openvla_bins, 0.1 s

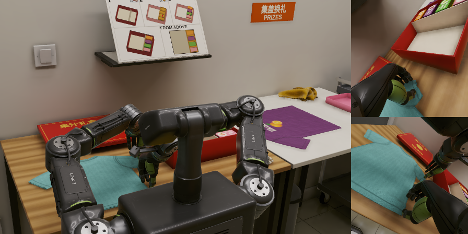R -90 213 1316, -3 93 37, -49 -34 80, 33, tips 15 23 124, 21 71 125, 4 71 125, -12 71 121, -28 73 109. L -131 137 1493, -4 92 39, -6 39 -92, 25, tips 15 -31 123, 21 -70 125, 4 -72 125, -13 -69 122, -28 -71 110. Base. Camera 731, 4 -93 -37

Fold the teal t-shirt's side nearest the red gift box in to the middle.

128 128 128 128 128 128 91 128 128 128 128 128 128 128 128 128 128 128 128 128 128 128 128 128 128 128 128 128 101 128 128 128 128 128 128 128 128 128 128 128 128 128 128 128 128 128 128
